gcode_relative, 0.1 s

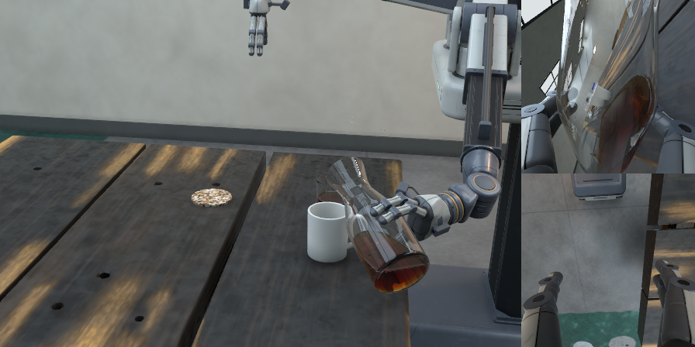R 650 61 1049, 0 0 -100, 0 100 0, 126, tips 0 -75 146, 12 74 147, -12 74 147. L 300 947 918, 75 65 -9, 16 -31 -94, 87, tips 0 51 145, 12 -52 147, -12 -54 146. Camera 313 2033 1466, 15 -91 -38, -99 -17 0

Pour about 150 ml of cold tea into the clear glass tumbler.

T2 G91 G1 X0.0 Y0.0 Z0.0 A0.0 B0.0 C0.0 S71.7
